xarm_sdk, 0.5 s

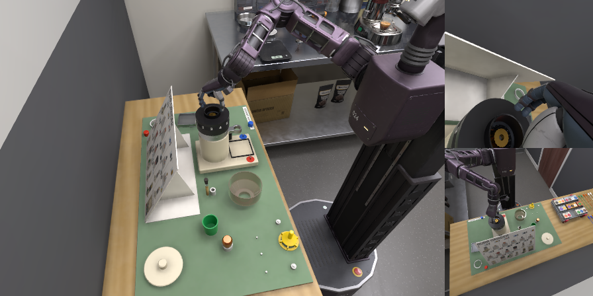R 552 -206 1083, 0 0 -100, 82 -57 0, 59, tips 13 3 105, 20 75 106, 6 75 105, -8 34 55, -18 32 49. Base. Camera 637 539 1665, -11 -68 -73, -98 18 -2
arm.set_servo_cartesian([552.1, -205.9, 1082.7, -179.9, 0.1, 55.2])
arm.set_gripper_position(626)
arm.move_thumb(12.7, 3.2, 104.5)
arm.move_index(19.8, 74.9, 105.5)
arm.move_middle(5.6, 75.5, 105.4)
arm.move_ring(-8.4, 33.7, 55.2)
arm.move_little(-17.9, 32.4, 49.4)
base.move(0.0, 0.0, 0.0)

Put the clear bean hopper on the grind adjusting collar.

arm.set_servo_cartesian([548.0, -104.5, 1099.9, -180.2, 0.3, 66.8])
arm.set_gripper_position(227)
arm.move_thumb(12.8, 23.6, 104.6)
arm.move_index(19.9, 57.9, 105.6)
arm.move_middle(5.5, 58.4, 105.4)
arm.move_ring(-8.5, 33.8, 54.7)
arm.move_little(-17.6, 32.5, 49.1)
base.move(0.0, -0.1, 0.0)
